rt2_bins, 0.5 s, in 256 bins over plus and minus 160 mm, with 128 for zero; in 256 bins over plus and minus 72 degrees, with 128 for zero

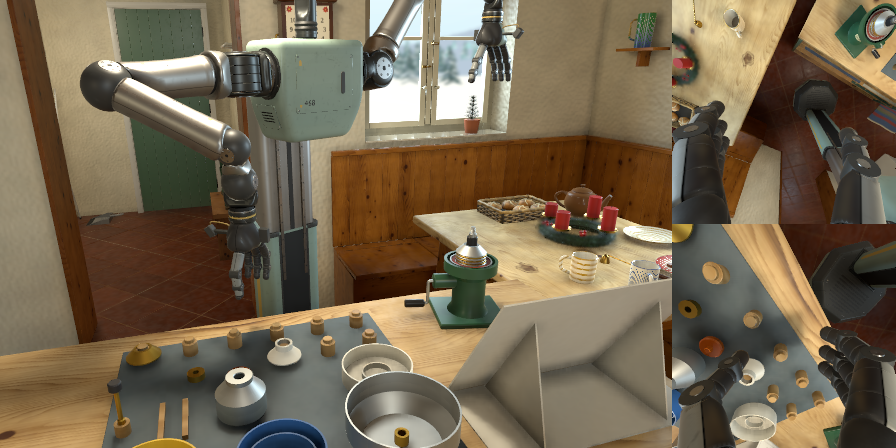R 326 -386 142, -1 1 -100, -61 79 1, 82, tips 0 -51 145, 23 49 147, 0 48 146, -23 49 147. L 364 428 566, 0 0 -100, 0 -100 0, 126, tips 0 76 145, 23 -74 147, 0 -74 147, -23 -74 147. Base. Camera 1230 -857 607, -74 60 -31, 63 77 -2

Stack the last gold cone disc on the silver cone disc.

0 106 35 108 128 128 128 89 128 128 128 128 128 128 128 128 128 128 128 128 128 128 128 128 128 128 0 128 128 128 128 128 128 128 128 128 128 128 128 128 128 128
